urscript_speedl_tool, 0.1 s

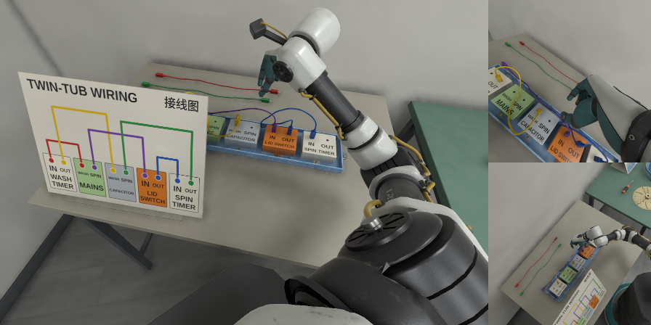R 59 378 547, -29 96 -1, -5 -1 100, 16, tips 15 25 125, 15 69 125, 6 44 74, -10 40 66, -22 40 60. Base. Camera 557, 2 80 60, 100 -3 0

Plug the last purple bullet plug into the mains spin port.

speedl(in_tool([0.000, -0.002, 0.080, 0.06, 0.12, -0.04]), a=5)
rq_move(212)
set_thumb([0.000, 0.000, 0.000])
set_index([0.000, 0.000, 0.000])
set_middle([0.000, 0.000, 0.000])
set_ring([0.000, 0.000, 0.000])
set_little([0.000, 0.000, 0.000])
set_base([0.000, 0.000, 0.00])
